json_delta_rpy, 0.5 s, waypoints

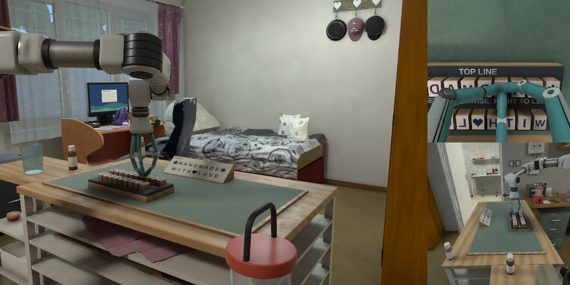R 298 -556 73, 2 -1 -100, -96 -29 -1, 2, tips 0 -3 200, 8 5 199, -4 8 199. Base. Camera -964 -632 398, 98 -14 -17, -14 -99 0

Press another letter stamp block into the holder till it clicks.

{"arm": {"position": {"x": -9.1, "y": -9.2, "z": 5.5}, "rotation": {"roll": 0.3, "pitch": 0.9, "yaw": -0.3}, "thumb": {"thumb_x": 0.0, "thumb_y": -0.8, "thumb_z": 1.0}, "index": {"index_x": -0.7, "index_y": -1.0, "index_z": 0.6}, "middle": {"middle_x": 0.5, "middle_y": -2.3, "middle_z": 0.5}}, "base": {"forward": -0.1, "left": -0.3, "turn_left": 0.0}}
